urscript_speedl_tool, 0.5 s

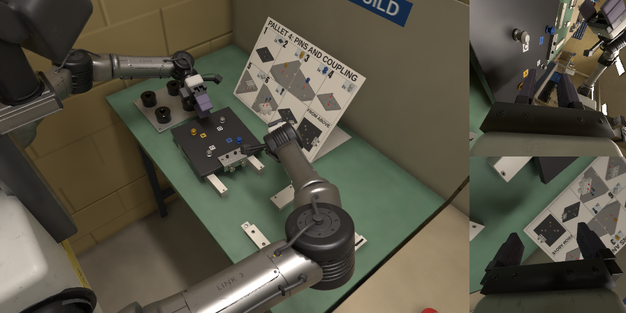R 138 718 658, 14 73 67, -37 -59 72, 94. L -95 734 809, 47 41 -78, 21 -91 -35, 38. Base. Camera 847, 0 77 64, 100 0 0

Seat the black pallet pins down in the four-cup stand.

speedl(in_tool([0.109, 0.025, -0.008, -0.79, 0.43, 0.46]), a=5) # right
rq_move(0) # right
speedl(in_tool([0.000, 0.000, 0.000, 0.00, 0.00, 0.00]), a=5) # left
rq_move(152) # left
set_base([0.000, 0.000, 0.000])
